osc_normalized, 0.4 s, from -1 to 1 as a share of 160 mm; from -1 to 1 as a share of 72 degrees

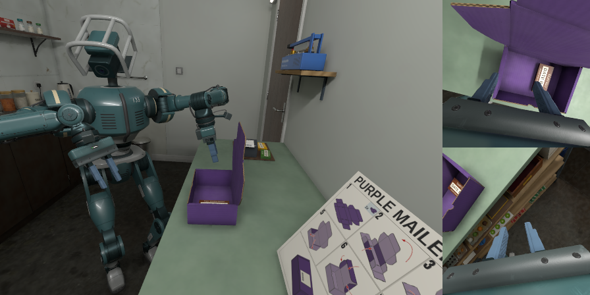R 451 -159 143, 42 21 -88, 20 -97 -14, 34. L 518 192 162, 19 20 -96, 77 -63 2, 68. Base. Camera 1055 -280 469, -68 64 -36, 67 74 5

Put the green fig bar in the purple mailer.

[0.000, 0.000, 0.000, 0.000, 0.000, 0.000, 0.38, -0.340, 0.468, 0.149, -0.020, -0.009, 0.110, -0.23, 0.000, 0.000, 0.000]
